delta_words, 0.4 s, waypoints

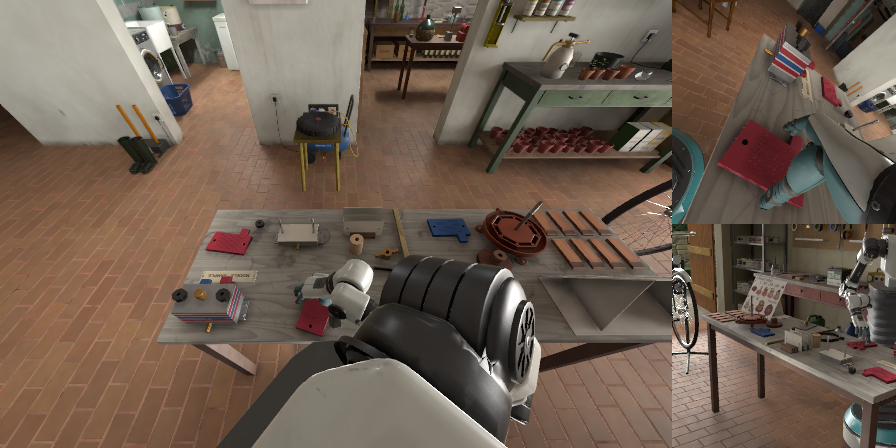R -59 691 278, 0 100 0, -96 0 29, 96, tips 15 -12 123, 24 106 124, 6 106 125, -10 40 66, -21 39 59. Base. Head -50 49. Camera 729, 0 75 66, 100 0 0

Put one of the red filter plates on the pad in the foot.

R left 1 down 11 tipaway 0t500500501i500500500m500500500r500500499l501500499 B500500500 E503501
